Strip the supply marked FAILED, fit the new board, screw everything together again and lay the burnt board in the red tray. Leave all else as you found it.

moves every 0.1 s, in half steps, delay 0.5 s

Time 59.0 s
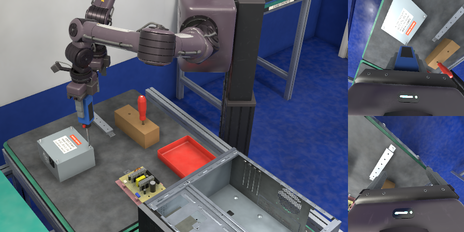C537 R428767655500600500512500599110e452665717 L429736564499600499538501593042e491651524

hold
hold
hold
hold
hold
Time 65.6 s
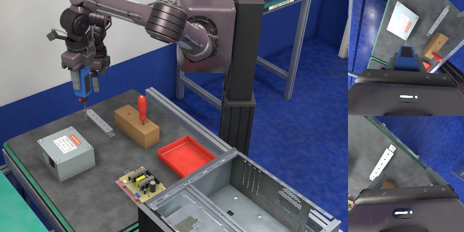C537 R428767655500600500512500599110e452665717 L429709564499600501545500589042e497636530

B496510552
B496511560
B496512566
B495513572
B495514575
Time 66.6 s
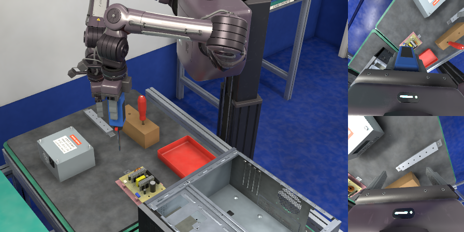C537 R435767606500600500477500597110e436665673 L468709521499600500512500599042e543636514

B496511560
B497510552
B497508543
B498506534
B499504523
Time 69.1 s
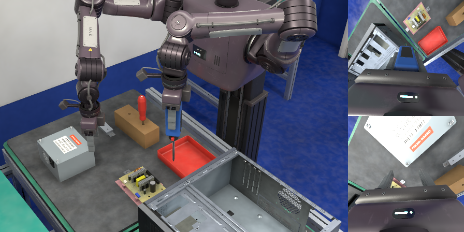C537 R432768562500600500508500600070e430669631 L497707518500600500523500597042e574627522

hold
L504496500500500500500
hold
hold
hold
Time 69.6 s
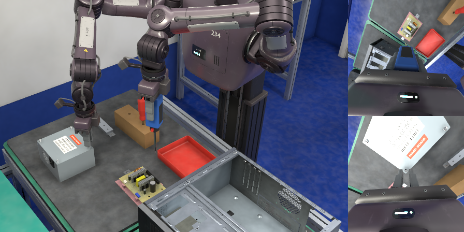C537 R429769563500600500512500599016e430670632 L488708526500600500537500593042e564627525

hold
R504496500 L506498498
hold
R504498500
R504498500
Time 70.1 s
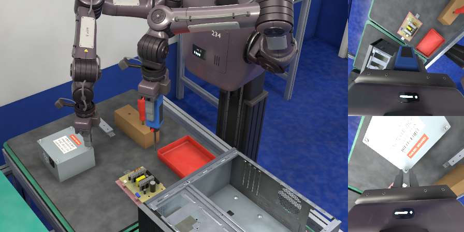C537 R430769563500600500512500599016e430670632 L488708526500600500537500593042e564627525

hold
hold
hold
hold
hold
R502508504
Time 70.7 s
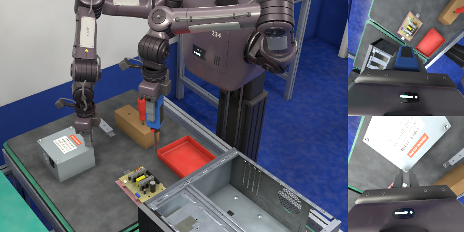C537 R430769563500600500512500599016e430670631 L488709525500600500537500593042e565627525

R502518504500502500500
R502520504
R502516502
R502508502
R502502500
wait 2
R502498502500500500484
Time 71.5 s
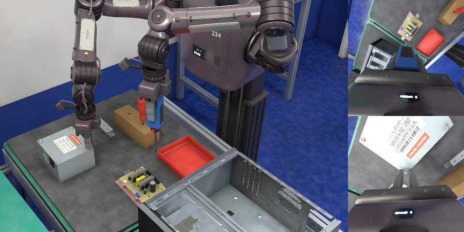C537 R430772563500600500513500599016e430672631 L488709525500600500537500593042e565627525

hold
hold
hold
hold
hold
hold
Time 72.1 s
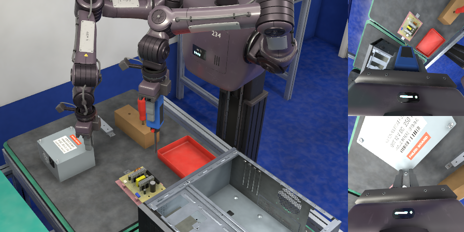C537 R430773563500600500513500599013e430672631 L488709525500600500537500593042e565627525

R504490502
R504482502
R502480502
R502482500
hold
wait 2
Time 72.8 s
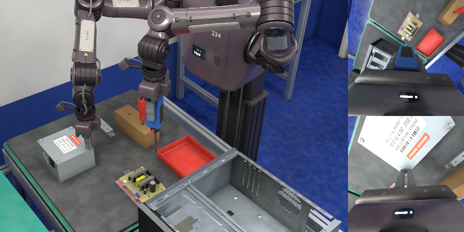C537 R430772563500600500513500599008e430671631 L488709525500600500537500593042e565627525

R502498502
hold
hold
hold
R506488514
R508480530
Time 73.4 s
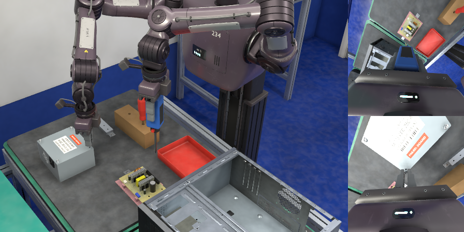C537 R430769563500600500513500599008e430670632 L488709525500600500537500593042e565627525

R511488548
R515504566e493496550
R519518580
R519528586
R519536588502498500500
R519538586
R521540582e503536574
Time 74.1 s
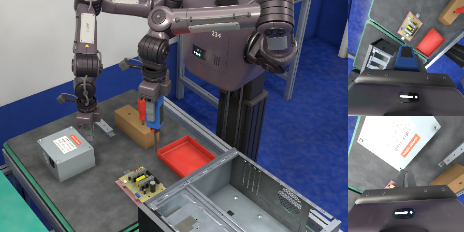C537 R431767571500600500513500599008e428669641 L488709525500600500537500593042e565627525

R521542580
R517542574
R515538560e513532554
R511528542
R506520524
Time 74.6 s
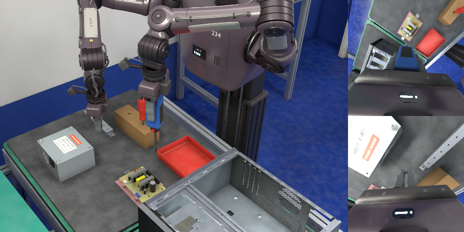C537 R436777594500600500512500599008e428675662 L488709526500600500537500593042e564626525

R504510510
hold
hold
hold
hold
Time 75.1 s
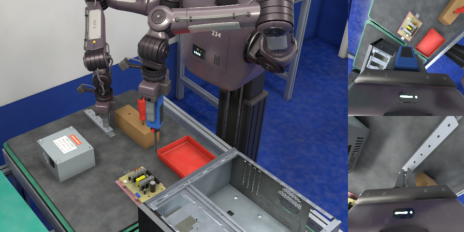C537 R439787611500600500512500599008e431682675 L488708526500600500537500593042e564627525

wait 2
R504508500498500502500
R504516502
R504514502
R504510500
R502508500
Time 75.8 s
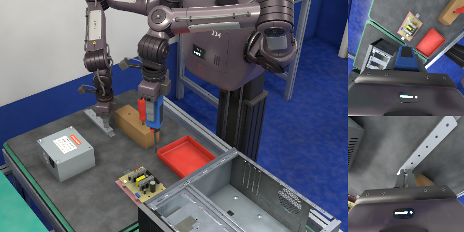C537 R439788611500600500512500599008e431682675 L488709526500600500537500593042e564627525

R502508500
hold
hold
hold
hold
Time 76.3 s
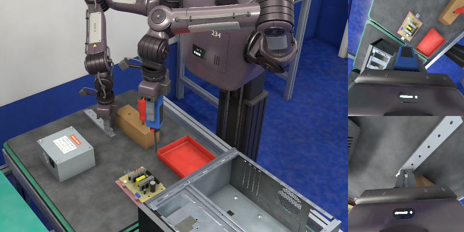C537 R439792612500600500512500599008e430683674 L488709526500600500537500593042e564627525

hold
R502498500
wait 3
R502498500500500500510
R502498500500500500509 L504496500
hold
hold
R504492500
R504478500
R500460496
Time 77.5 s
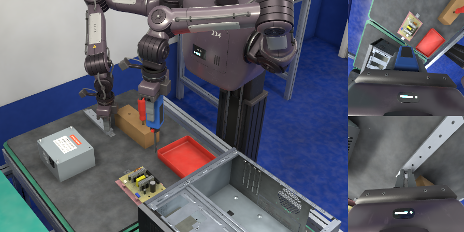C537 R439792611500600500512500599008e430684674 L488708526500600500537500593042e564627525

R496438486500504500500
R488428470500508500500
R475430446500512500500
R463440425502516500500
R457452413502520500500e481470412
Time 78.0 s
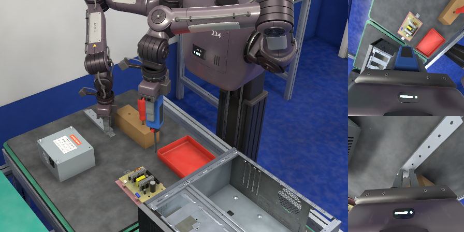C537 R439789611500600500512501599017e431682676 L488708525500600500537500593042e564627525

R455464407500522500500
R453472405500522500500
R455482405500522500500e498478396
R455488405500522502500e504482396
R451490403498522502500e512494394
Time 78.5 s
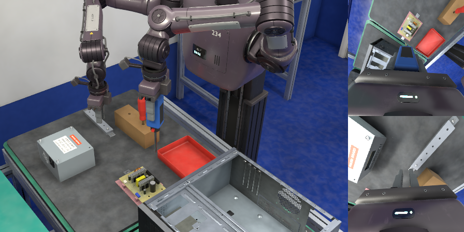C537 R432772597500600500523500597017e428676664 L488708526500600500537500593042e564627525

R453498403498522500500
R453500405500520502500
R457504411500520502500
R463506427498518502500
R473508450498512502500
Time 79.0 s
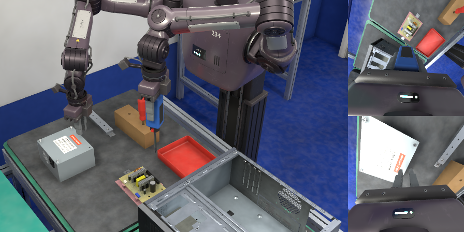C537 R419766571500600500543500590017e428672637 L488708526500600500537500593042e564626525

R484506472500506502500
R494502490
hold
hold
hold
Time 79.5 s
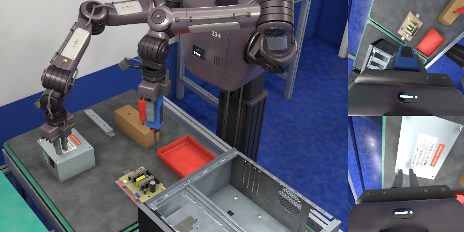C537 R407768547500600500558500581017e438677611 L488709525500600500537500593042e565627525

hold
hold
hold
hold
hold
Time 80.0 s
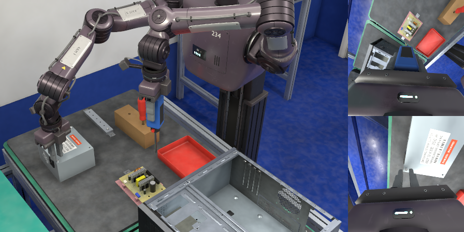C537 R406769544499600500560500580017e440678608 L488708525500600500537500593042e565627525

R504498506
hold
R504498506
hold
hold
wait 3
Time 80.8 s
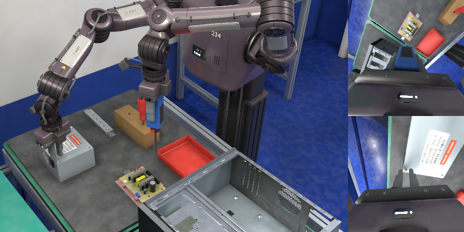C537 R406769544499600500560500580017e439678609 L488708525500600500537500593042e565627525

R504508502
R504516500500502498500
R504520502
R504518502
R504510504
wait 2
